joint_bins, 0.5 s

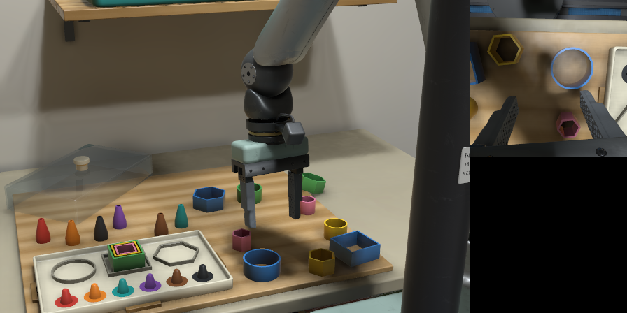R joints -15 15 6 131 2 42 14, 356 129 89, -13 0 -99, -11 99 1, 68. Torso joints 515. Base. Camera -519 507 537, 88 -32 -35, -34 -94 0

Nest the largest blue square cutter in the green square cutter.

166 127 111 151 120 119 70 157 128 128 128 128
